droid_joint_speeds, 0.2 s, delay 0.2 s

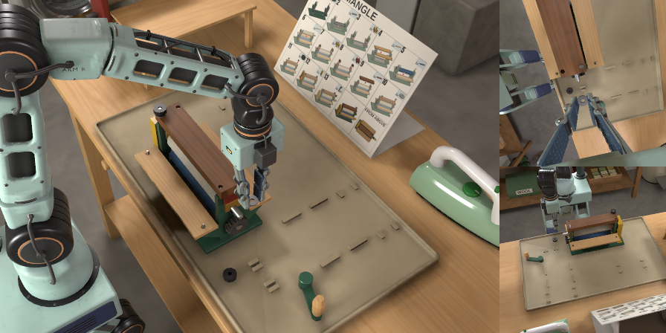R joints 17 3 0 114 0 62 -107, 395 -110 227, 0 0 -100, 100 -1 0, 21. Torso joints 368. Base. Camera -9 -695 1112, 37 55 -75, 83 -56 0

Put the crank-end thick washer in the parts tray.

[0.03, 0.38, -0.02, 0.31, 0.01, -0.69, -0.05, 1.00, 0.000, 0.000, 0.000, 0.00]
